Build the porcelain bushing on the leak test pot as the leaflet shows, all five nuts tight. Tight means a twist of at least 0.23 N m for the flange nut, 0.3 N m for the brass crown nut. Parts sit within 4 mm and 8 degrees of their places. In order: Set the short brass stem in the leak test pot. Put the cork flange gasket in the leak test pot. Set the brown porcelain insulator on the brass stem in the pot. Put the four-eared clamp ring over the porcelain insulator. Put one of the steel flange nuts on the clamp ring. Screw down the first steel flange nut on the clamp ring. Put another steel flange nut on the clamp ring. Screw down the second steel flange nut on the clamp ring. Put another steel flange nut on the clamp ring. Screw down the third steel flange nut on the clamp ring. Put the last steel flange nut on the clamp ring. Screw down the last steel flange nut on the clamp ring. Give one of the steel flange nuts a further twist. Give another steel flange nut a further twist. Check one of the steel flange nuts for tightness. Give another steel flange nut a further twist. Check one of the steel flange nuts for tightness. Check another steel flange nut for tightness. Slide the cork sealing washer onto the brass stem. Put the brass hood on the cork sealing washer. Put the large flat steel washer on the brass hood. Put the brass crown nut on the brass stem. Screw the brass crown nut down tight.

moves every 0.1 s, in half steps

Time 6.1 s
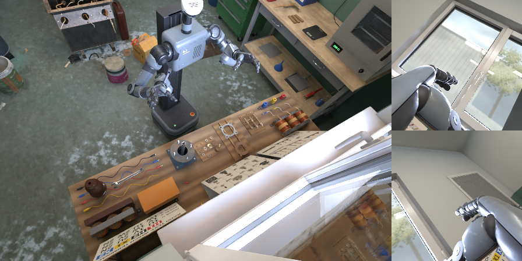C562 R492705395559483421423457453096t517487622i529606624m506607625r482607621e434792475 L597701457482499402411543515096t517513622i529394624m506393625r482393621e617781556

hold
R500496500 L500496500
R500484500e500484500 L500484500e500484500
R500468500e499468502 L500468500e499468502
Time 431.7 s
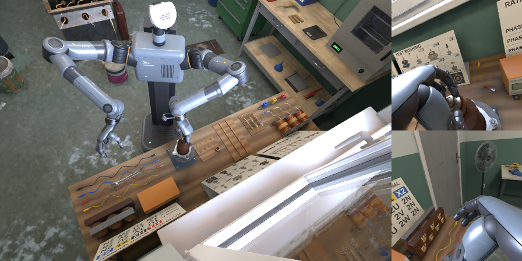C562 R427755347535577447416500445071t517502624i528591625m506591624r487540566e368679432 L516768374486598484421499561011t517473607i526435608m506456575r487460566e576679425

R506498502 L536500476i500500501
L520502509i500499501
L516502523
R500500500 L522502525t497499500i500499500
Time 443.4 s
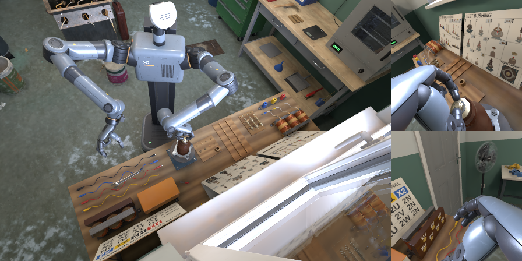C562 R428754348535577447417500445071t517502624i528591625m506591624r487540566e368679432 L521769376504598481403499476004t517469607i525442609m506456567r487459559e563686413

L500502500500528500500t503482491i499518488m500500497
L500502500500534500500t503480490i498519487m500500497r500499498
L501502498500532500500t503478488i498521485m500499498r500499498
L500502500500520500500r500499499
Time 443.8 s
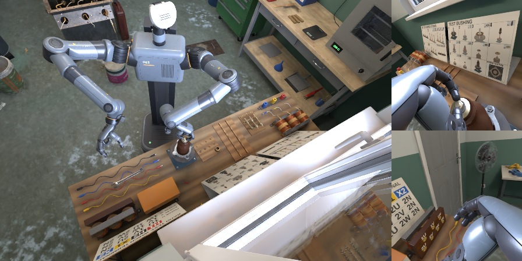C562 R428754348535577447417500445071t517502624i528591625m506591624r487540566e368679432 L521769376500598481400499498004t518469608i525442609m506455564r487458557e566684415

L500502500500508500500m500499499
hold
hold
L498502499500518500500
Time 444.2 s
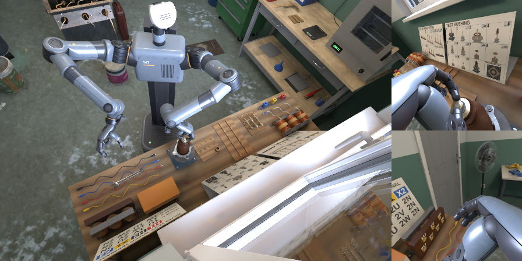C562 R428755348535577447417500445071t517502624i528591625m506591624r487540566e368679432 L521769376499598481400499501004t518469608i525442609m506455563r486458557e567683416

L501502498500532500500
L501502498500524500500
hold
hold
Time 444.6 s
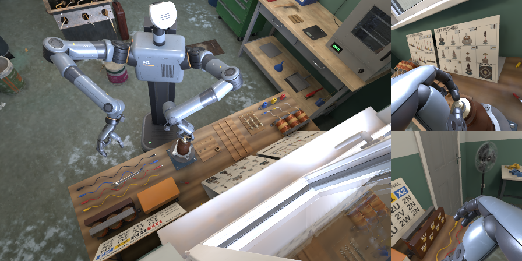C562 R428754348535577447417500445071t517502624i528591625m506591624r487540566e368679432 L521769376496598481401499514004t518469608i525442609m506455563r486458557e569682418

L498504499500516500500
L500504497500530500500
L500502497500524500500
hold
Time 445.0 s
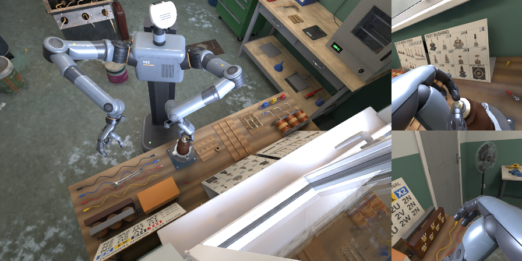C562 R428754348535577447417500445071t517502624i528591625m506591624r487540566e368679432 L521769375494598482404499528005t519469608i525442609m506455563r486458557e571681420

L498504499
hold
L498504499500504500500
L498504499502514501500
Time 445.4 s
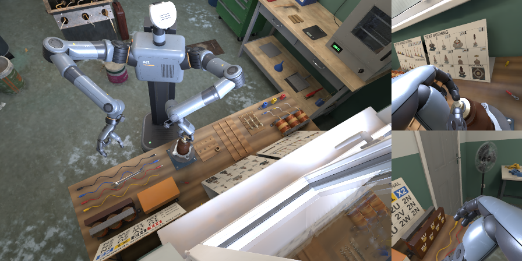C562 R428754348535577447417500445071t517502624i528591625m506591624r487540566e368679432 L521769375493598482404499529005t519469608i525442609m506455563r486458557e571681420

L500504497502522501500
L498504499500518500500
hold
hold
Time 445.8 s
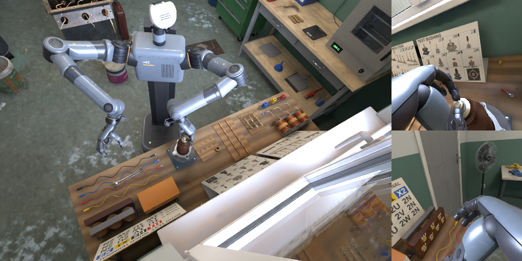C562 R428754348535577447417500445071t517502624i528591625m506591624r487540566e368679432 L521769375492598483407499538005t519469608i525442609m506455563r486458557e574681422

L497504498500514500500
L498504496500524500500
L497504498500518500500
Lt500478488
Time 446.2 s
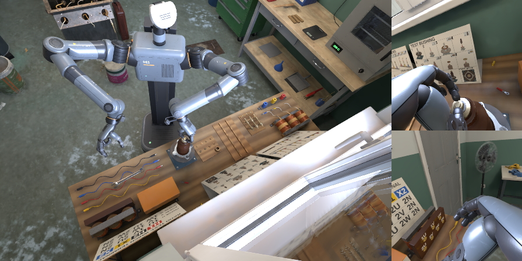C562 R428754348535577447417500445071t517502624i528591625m506591624r487540566e368679432 L521769375490598483412499547005t519470608i525442609m506455563r486458557e575681424

L497504498
hold
L498500499500500500500
hold
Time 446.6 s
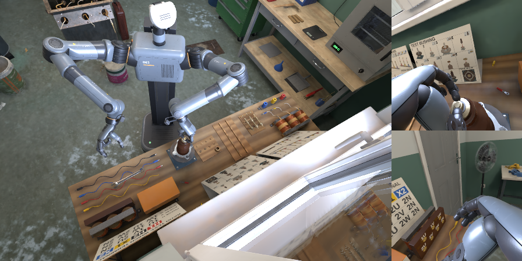C562 R428754348535577447417500445071t517502624i528591625m506591624r487540566e368679432 L521769375490598483411499546005t518469608i525442609m506455563r486458557e576681424

hold
hold
L500500500500500500500
hold
hold
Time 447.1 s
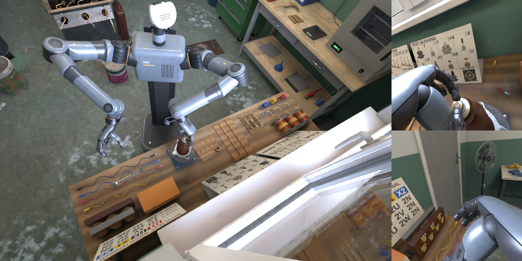C562 R428754348535577447417500445071t517502624i528591625m506591624r487540566e368679432 L521769375490598483411499545005t517469608i525442609m506455563r486458557e575681423

hold
Lt501479489i498520486
L498502499500500500500t500489495i499510494
L497504501501496498500t500501500i500501500
L497504501501492498500i500499500
L497504501500490500500t500502500i500498500
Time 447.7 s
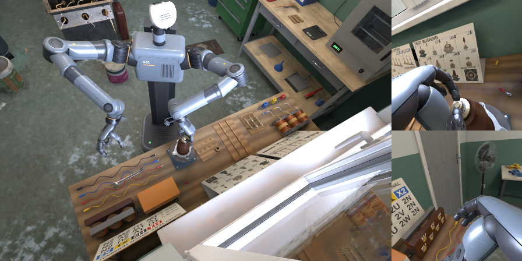C562 R428754348535577447417500445071t517502624i528591625m506591624r487540566e368679432 L521769375491598483409499541005t517470608i525442609m506455563r486458557e574681422

L500504500500490500500t500503500i500497500
L500502500500492500500t500504500i500496500
L500500500500494500500t500504500i501493500m500501505r500501504
Lt500501500i500495500m500500506r500501505
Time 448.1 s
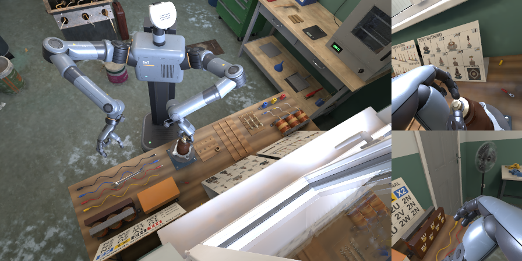C562 R428755348535577447417500445071t517502624i528591625m506591624r487540566e368679432 L521769375492598483407499536012t517474608i525437609m506455564r487458557e573681421

Lm500500506r500501505
Lt500499500m500500506r500501505
Lm500501505r500501505
Li500501500m500501504
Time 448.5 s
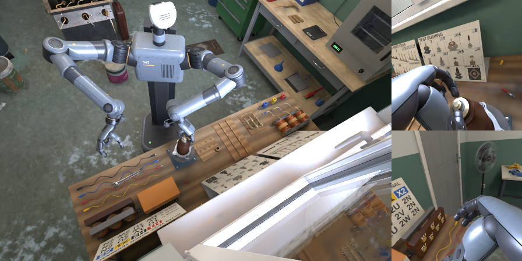C562 R428754348535577447417500445071t517502624i528591625m506591624r487540566e368679432 L521769375492598483406499535012t517474608i526434609m506456572r487460564e573681421

L500498500
L500484500m500500501r500500501
L502470501t500502500i500497500
L510460502497496501500t500504500i501495500
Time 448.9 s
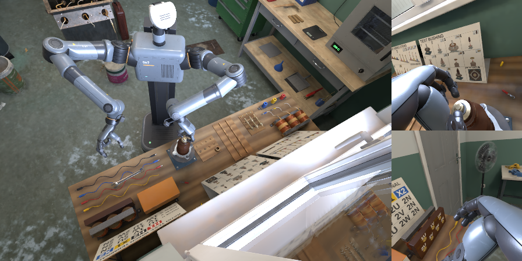C562 R428755347535577447417500445071t517502624i528591625m506591624r487540566e368679432 L521766375492598483406499535012t517474608i526434609m506456574r487460567e574680422

L521458505493490503500t500502500i500497500
L540462509488482504500t500506500i501494500
L556470510483476503500t500503500i500498500
L565484511482472502500t500507500i501493500
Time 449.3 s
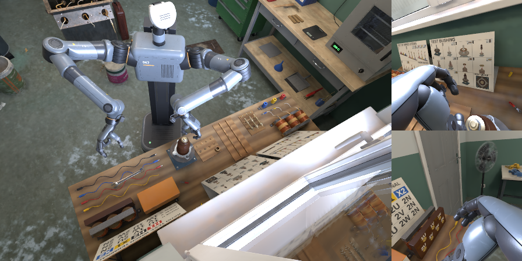C562 R428755348535577447417500445071t517502624i528591625m506591624r487540566e368679432 L529758376493596473403499524021t517479608i526428609m506456574r487460567e580678430

L567494512481470499500t500502500i500498500
L565504511480470498500t500507502i501493502
L565510511480472498500t500502500i500498499
L565514511482472497500t500507505i501493505e521506526
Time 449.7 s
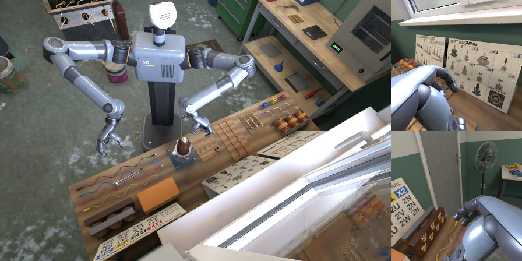C562 R428755348535577447417500445071t517502624i528591625m506591624r487540566e368679432 L544758378500591458400501502029t517485609i527422610m506456574r487460567e587680438

L565514511482472497500t500510511i501490512
L565516511481472496500t500511513i501490513
L566518514481472496500
L565518511481472496500
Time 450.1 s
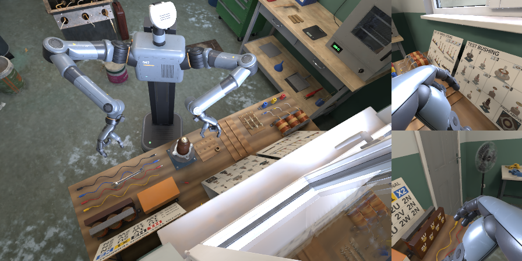C562 R428754348535577447417500445071t517502624i528591625m506591624r487540566e368679432 L559761380512584447402502481046t517496621i527411623m506456574r487460567e591682443

L564518510482472497500
L550514508485478497500
L537510506490484498500
L519504504494490498500
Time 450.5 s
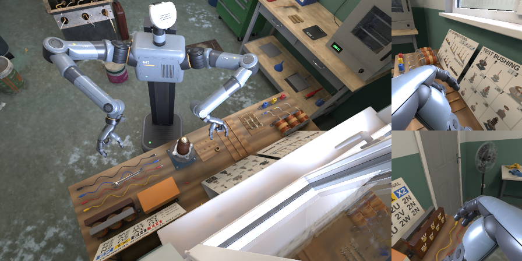C562 R428754348535577447417500445071t517502624i528591625m506591624r487540566e368679432 L570764382523578441406500465046t517496622i527411624m506456574r487460567e594685446

L506500502
hold
hold
hold
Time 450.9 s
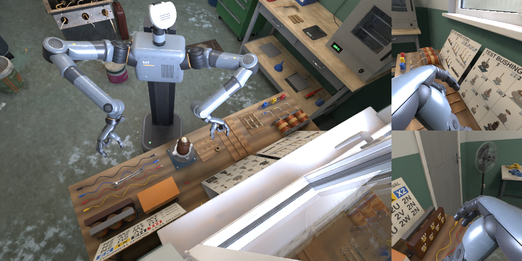C562 R428755348535577447417500445071t517502624i528591625m506591624r487540566e368679432 L571764382524577441407500463046t517496622i527411624m506456574r487460567e594685447

hold
hold
hold
hold
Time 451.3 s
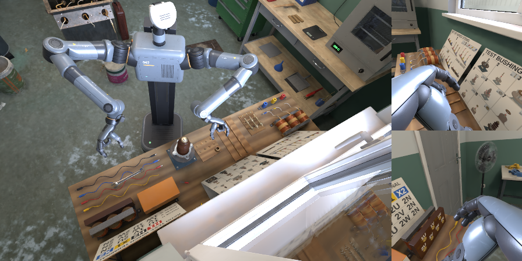C562 R428755348535577447417500445071t517502624i528591625m506591624r487540566e368679432 L571764382524577441407500463046t517496622i527411624m506456574r487460567e594685446

hold
hold
hold
L500500500
done
